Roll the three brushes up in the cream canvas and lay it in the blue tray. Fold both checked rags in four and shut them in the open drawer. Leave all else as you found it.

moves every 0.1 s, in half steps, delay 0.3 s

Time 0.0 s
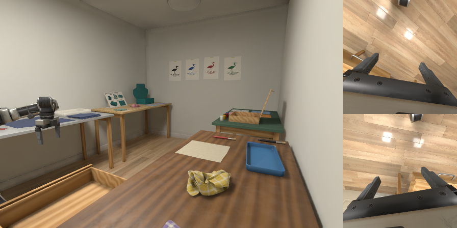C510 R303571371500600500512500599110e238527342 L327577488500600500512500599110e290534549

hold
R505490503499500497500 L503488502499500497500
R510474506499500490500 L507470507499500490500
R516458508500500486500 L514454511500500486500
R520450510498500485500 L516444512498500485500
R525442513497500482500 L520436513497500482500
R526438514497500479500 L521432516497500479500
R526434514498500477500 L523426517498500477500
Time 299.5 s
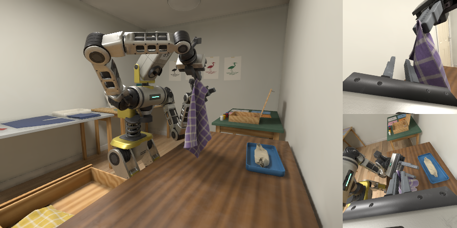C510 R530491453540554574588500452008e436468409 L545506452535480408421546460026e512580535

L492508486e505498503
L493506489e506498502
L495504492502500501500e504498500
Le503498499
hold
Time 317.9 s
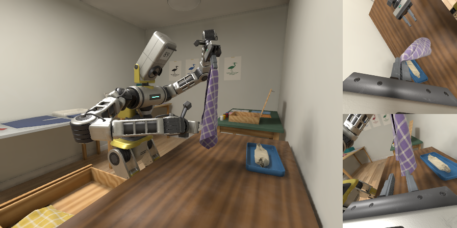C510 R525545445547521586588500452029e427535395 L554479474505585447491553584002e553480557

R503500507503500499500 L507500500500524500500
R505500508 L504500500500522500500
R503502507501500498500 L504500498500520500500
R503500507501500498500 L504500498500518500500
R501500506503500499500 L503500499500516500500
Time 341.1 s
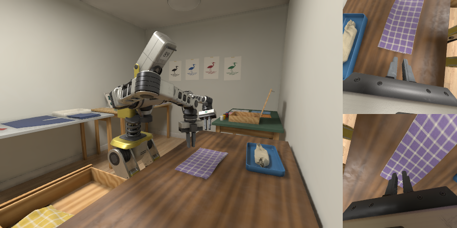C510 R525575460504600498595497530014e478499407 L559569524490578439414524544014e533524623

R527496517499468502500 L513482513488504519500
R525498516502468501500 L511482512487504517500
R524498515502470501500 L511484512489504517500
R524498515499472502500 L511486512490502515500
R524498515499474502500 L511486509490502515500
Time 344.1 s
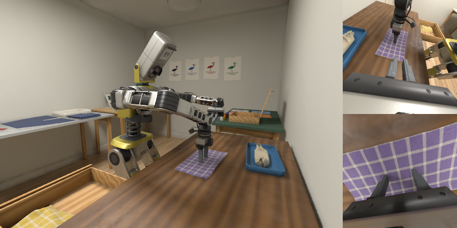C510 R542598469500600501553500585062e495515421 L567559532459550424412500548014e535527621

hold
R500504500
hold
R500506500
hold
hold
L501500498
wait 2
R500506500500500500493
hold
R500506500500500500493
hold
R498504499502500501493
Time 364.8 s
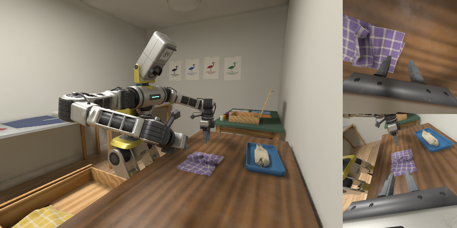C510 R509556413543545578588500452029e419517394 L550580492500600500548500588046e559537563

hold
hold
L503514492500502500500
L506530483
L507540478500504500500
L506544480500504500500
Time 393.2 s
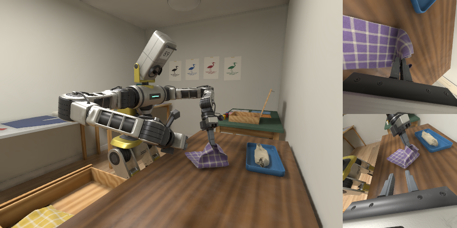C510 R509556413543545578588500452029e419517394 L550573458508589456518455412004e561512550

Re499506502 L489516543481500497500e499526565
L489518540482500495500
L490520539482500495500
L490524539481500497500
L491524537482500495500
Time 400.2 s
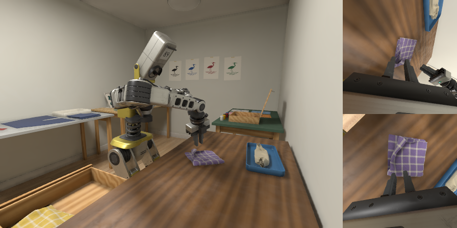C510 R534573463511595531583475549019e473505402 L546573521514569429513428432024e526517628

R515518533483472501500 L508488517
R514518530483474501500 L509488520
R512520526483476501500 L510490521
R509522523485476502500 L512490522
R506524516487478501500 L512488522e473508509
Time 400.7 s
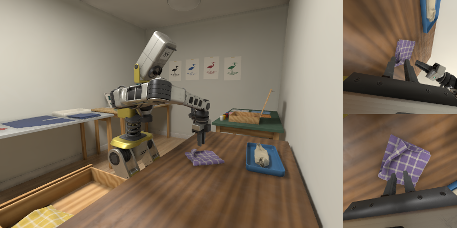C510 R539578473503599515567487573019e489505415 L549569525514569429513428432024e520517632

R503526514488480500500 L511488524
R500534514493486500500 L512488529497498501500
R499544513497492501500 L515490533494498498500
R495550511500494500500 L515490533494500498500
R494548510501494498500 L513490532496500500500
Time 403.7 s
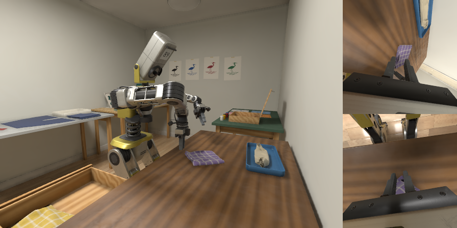C510 R514592495500600500539500592019e501507431 L555564540515566426513425436024e504519637

R510478488500490500528
R523456475500482500500
R533446467500476500500
R539448461500472500500
R544460452500472500500
R550474447500472500500
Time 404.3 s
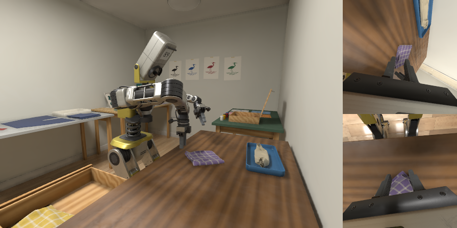C510 R517586492500600500532500595048e499504428 L555564540515566426513425436024e504519637

R557484444500472500500
R558490442500474500500
R558494442500474500500e491504487
R558494442500476500500
R554496449500480500500
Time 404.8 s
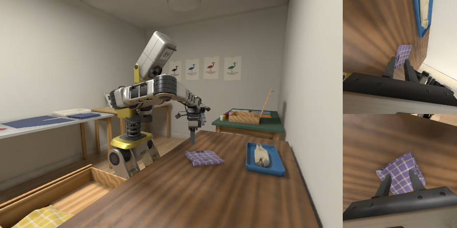C510 R530577479500600500506500600047e493501420 L555564540515566426513425436024e504519637

R546500458500484500500
R525500476498490499500
R507500493
hold
hold
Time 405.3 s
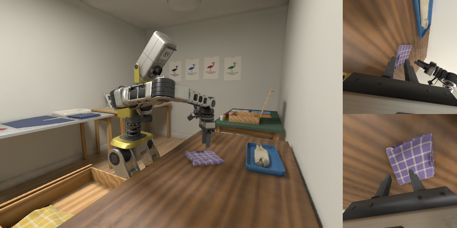C510 R545575464499600501486499599047e492503418 L555564540515566426513425436024e504518637

R503514499
R504528498
R502538497500498500500
R502544497500496500500
R502548497
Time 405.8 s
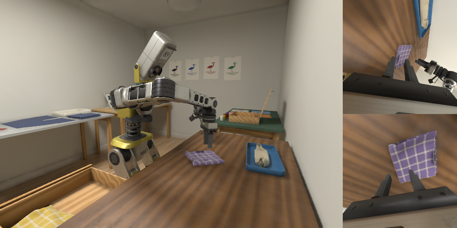C510 R546576463500600500484500599047e492504418 L555564540515566426513425436024e504518637

R502548497501498498500
R501546498
R501546498
R503540499
R501532498
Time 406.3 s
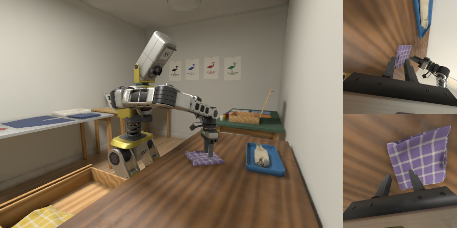C510 R546589462500600500482500598047e493511418 L555564540515566426513425436024e504518637

R498518499
hold
hold
hold
R500502500
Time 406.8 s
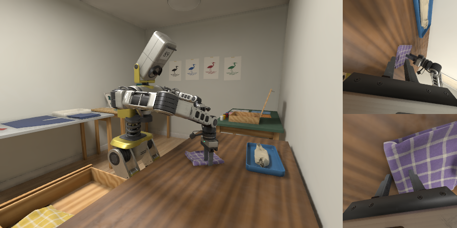C510 R547598462500600501482500598048e494516419 L555564540515566426513425436024e504518637

R500504500
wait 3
R500504500499500502493
R498504503
R498504506
R498504506498500499493
R497504508
R497504508500500500493
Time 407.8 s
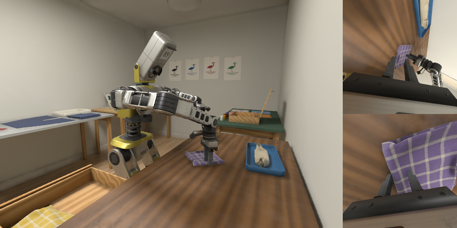C510 R547598462500600501482499598040e494517420 L555564540515566426513425436024e504518637

R497506508
R497506508499500502493
R496504510
R496506510500500500493
R497506508
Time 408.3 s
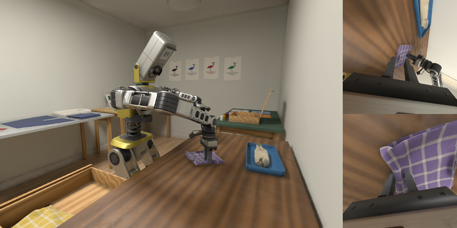C510 R546598464501600500482500598022e495516420 L555564540515566426513425436024e504518637

R498504503502500501494
hold
R499506502500500500497
hold
R499504502501500503497
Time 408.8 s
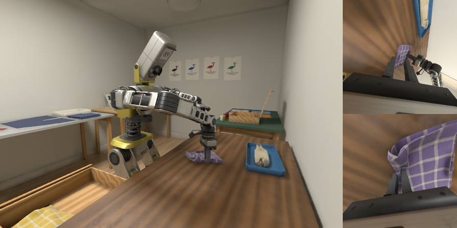C510 R546598465501600500482500598010e495516421 L555564540515566426513425436024e504518637

hold
R499506502500500500500
hold
hold
R498488503502500501504
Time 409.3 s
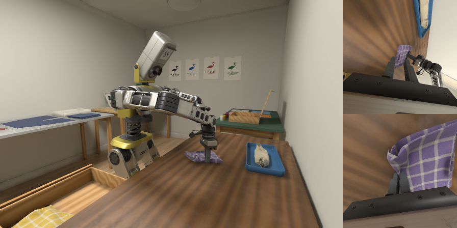C510 R546598465500600500482500598005e495517421 L555564540515566426513425436024e504518637

R498470506
R500454504
R500446504
R500440504499500502500
R500438504
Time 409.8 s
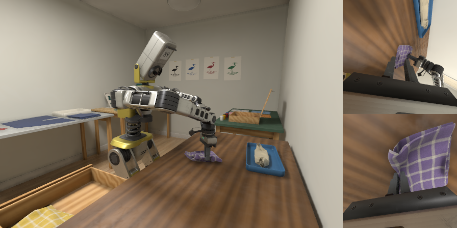C510 R546594466500600500482500598005e495515421 L555564540515566426513425436024e504518637

R498434503500504500500
R494434501500510500500
R493436500502512501500
R493436500502514501500
R492440497500514500500
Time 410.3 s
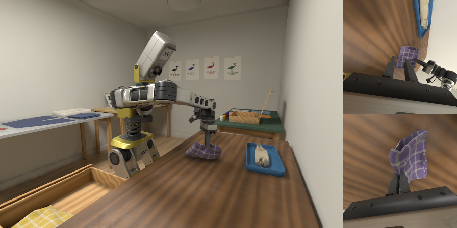C510 R545576467500600500484500599005e494506420 L555564540515566426513425436024e504518637

R492446497500512500500
R492454497499510502500e490470501
R492462497499508502500
R497478498
R500492500
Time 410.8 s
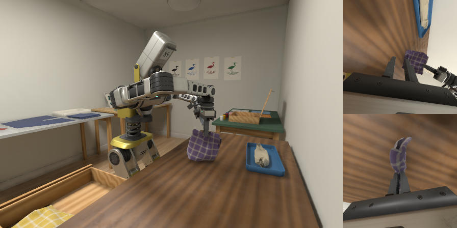C510 R543560466500600501496499600005e490498418 L555564540515566426513425436024e504518637

hold
hold
hold
hold
hold
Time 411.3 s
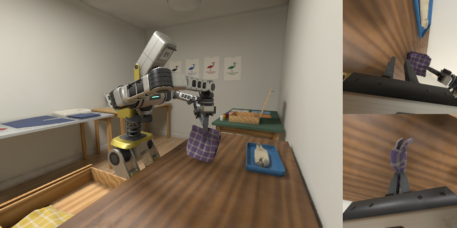C510 R543556466499600500499500600005e489494418 L555564540515566426513425436024e504518637

hold
hold
hold
hold
hold
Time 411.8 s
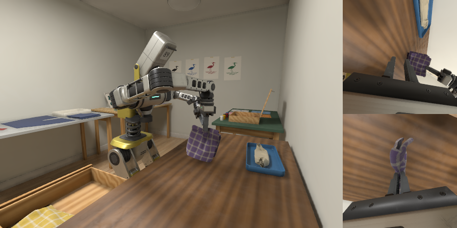C510 R543556466499600500499500600005e489494418 L555564540515566426513425436024e504518637

hold
hold
B498500500
B493500500
B482500500
B470500500
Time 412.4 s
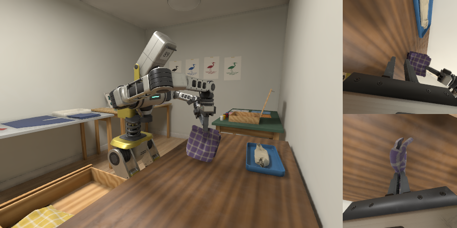C510 R542556466499600500499500600005e489494418 L555564540515566426513425436024e504518637

B460500499
R497498501 B451500499
B444500500
B439500500
B437500499
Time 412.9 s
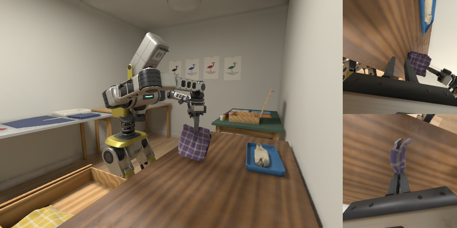C510 R529556473499600500499500600005e478494424 L542564547514566426513425435024e493518643

B437500499
B439500500
B442500500
B448500499
B457500499
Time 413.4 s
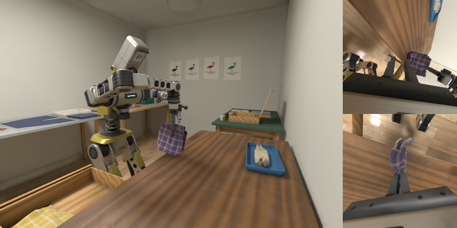C510 R499556489499600500499500600005e448494440 L512564562514566426513425436024e463518658

B467500500
B477500500
B489500500
hold
hold
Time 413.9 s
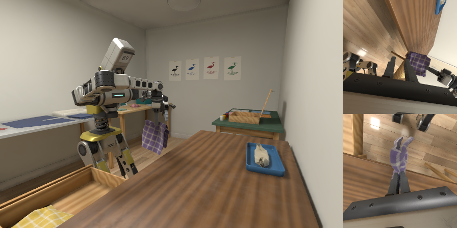C510 R477556500500600500499500600005e424494452 L490564574514566426513425436024e440518671

hold
hold
hold
hold
hold
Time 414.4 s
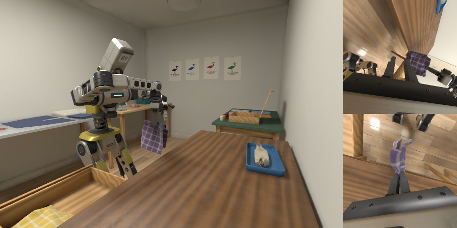C510 R476556501499600500499500600005e422494453 L489564575514566426513425436024e438518672

hold
hold
hold
hold
hold
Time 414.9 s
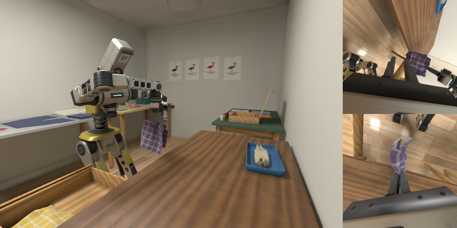C510 R476556501499600500499500600005e422494453 L489564575514566426513425435024e437518672

hold
hold
hold
hold
hold
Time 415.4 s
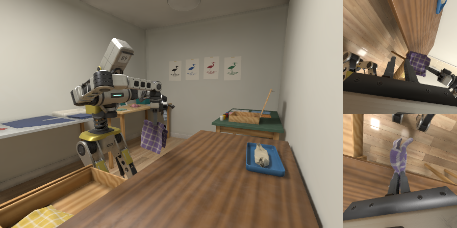C510 R476556501499600500499500600005e422494453 L489564575514566426513425435024e437518672

hold
hold
hold
hold
R495500490500508500500
R490500482500514500500
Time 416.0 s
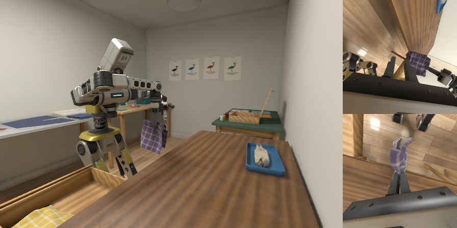C510 R476556501499600500499500600005e422494453 L489564575514566426513425435024e437518672

R487500475500518500500
R486500474500520500500
R487500473500522500500
R485500471500522500500
R484500469500524500500
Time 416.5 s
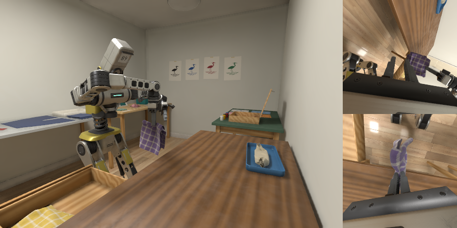C510 R473556497499600500510500599005e419494451 L489564575514566426513425436024e437518672

R483500468500524500500
R482500465500526500500
R481500462499528502500
R481500462499528502500
R480500461500528500500
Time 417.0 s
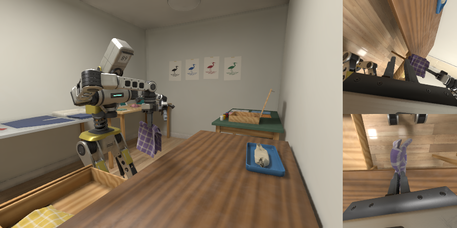C510 R469556488500600500533500595005e413494445 L489564575514566426513425436024e437518672

R478500460500530500500e465494480
R479502458500532500500
R479502458498532499500
R477502457500532500500
R477500457500532500500
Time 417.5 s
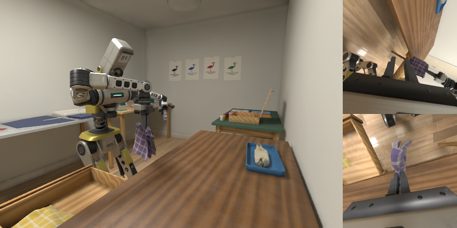C510 R463556477500600500558500582005e404494439 L489564575514566426513425436024e437518672

R478500456499532502500
R478500456499532502500
R480502454500532500500
R478502453498532499504
R477502454498534499500e463500491
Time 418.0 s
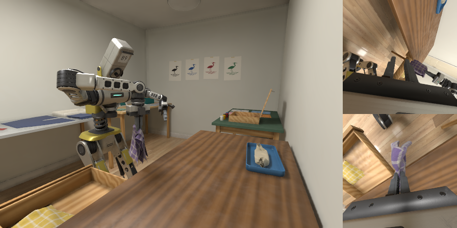C510 R457556465500600500580500560005e393495434 L489564575514566426513425436024e438518672

R478504456500534500500
R478504456500532500500
R478504453500532500500
R480504454500532500500
R481506455499532502500
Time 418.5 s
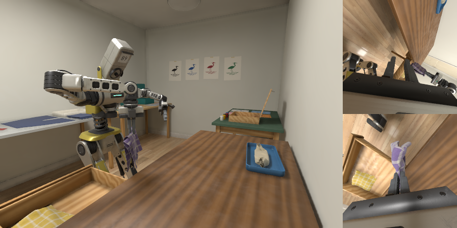C510 R451557452500600500595500532004e383496431 L489564575514566426513425436024e437518672

R480506457499530502500
R480508457500530500500
R482508458500530500500
R484508459500528500500
R482508460500526500500
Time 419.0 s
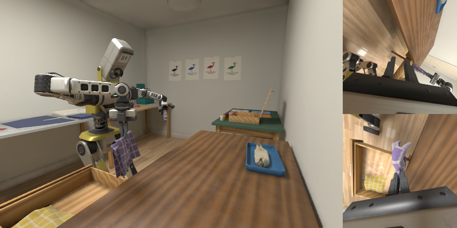C510 R445559440500600500600500502004e375499429 L489564575514566426513425436024e437518672

R482510460500526500500e481500500
R486512463500526500500e484504499
R489518465500524500500e487508499
R488528466500520500500
R491534466498518499500
